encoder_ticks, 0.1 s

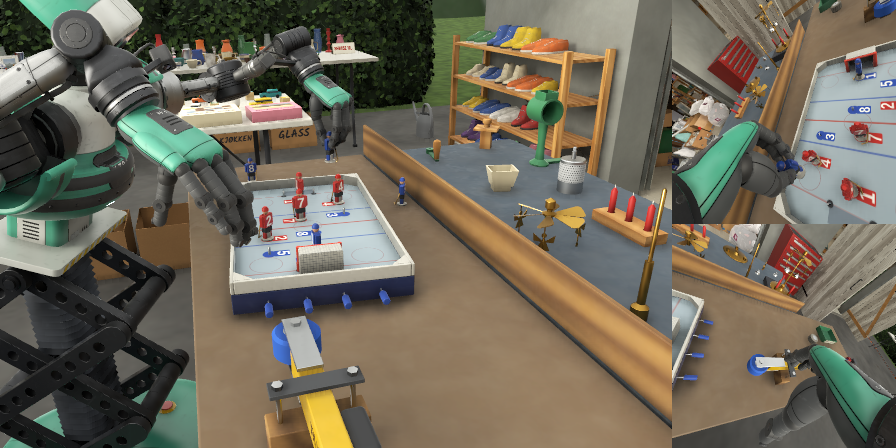R joints 122 93 -76 120 -99 89 -141, 457 -404 228, 0 0 -100, 97 -25 0, 96, tips 15 -12 123, 21 106 124, 4 106 125, -13 107 122, -28 104 102. L joints 100 62 -65 113 83 -75 20, 538 176 171, -1 1 -100, -86 52 1, 8, tips 16 -32 124, 23 -56 125, 6 -54 125, -10 -42 56, -22 -41 51. Torso joints 150. Base. Camera 674 -965 468, -10 91 -39, 99 10 -3
3430,3111,1186,3415,921,3065,445,96,15,-12,123,21,106,124,4,106,125,-13,107,122,-28,104,102,3181,2750,1303,3334,2995,1193,2277,8,16,-32,124,23,-56,125,6,-54,125,-10,-42,56,-22,-41,51,150,0,0,2048

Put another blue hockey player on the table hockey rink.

3431,3111,1185,3415,921,3065,444,96,15,-12,123,21,106,124,4,106,125,-13,107,122,-28,104,102,3205,2620,1275,3300,2884,1146,2458,0,17,-53,117,22,-47,122,5,-43,120,-10,-42,56,-21,-41,51,150,0,0,2048
